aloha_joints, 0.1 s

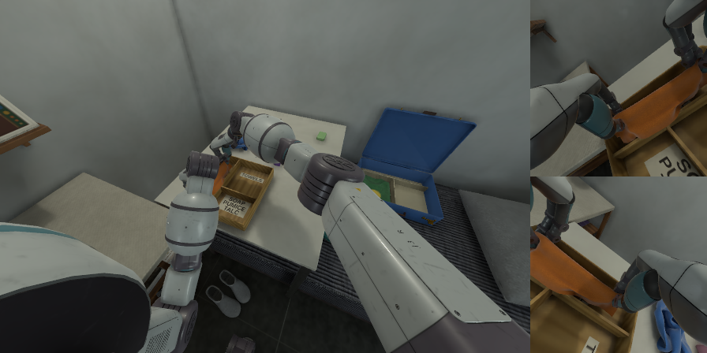R joints 89 -21 -84 37 94 -54 -47, 688 455 83, 1 0 -100, -9 100 0, 0, tips 20 47 154, 29 64 155, 6 60 154. L joints 21 7 15 126 -30 -111 53, 488 459 83, 0 0 -100, -12 -99 0, 0, tips 20 -47 153, 30 -66 153, 5 -63 155. Torso joints 503. Base. Head 22 49. Camera 173 29 689, 61 25 -75, 37 -93 0
[0.364, 0.114, 0.265, 2.201, -0.525, -1.941, 0.922, 0.00, 0.020, -0.047, 0.153, 0.030, -0.066, 0.153, 0.005, -0.063, 0.155, 1.552, -0.361, -1.472, 0.640, 1.638, -0.942, -0.826, 0.00, 0.020, 0.047, 0.154, 0.029, 0.064, 0.155, 0.006, 0.060, 0.154, 0.503, 0.000, 0.000, 0.000, 0.383, 0.849]

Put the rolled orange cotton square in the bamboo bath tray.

[0.348, 0.124, 0.247, 2.204, -0.558, -1.913, 0.937, 0.00, 0.025, -0.075, 0.141, 0.029, -0.051, 0.147, 0.007, -0.052, 0.149, 1.534, -0.352, -1.442, 0.646, 1.653, -0.914, -0.862, 0.00, 0.025, 0.080, 0.140, 0.029, 0.041, 0.145, 0.007, 0.051, 0.149, 0.503, 0.000, 0.000, 0.000, 0.384, 0.848]
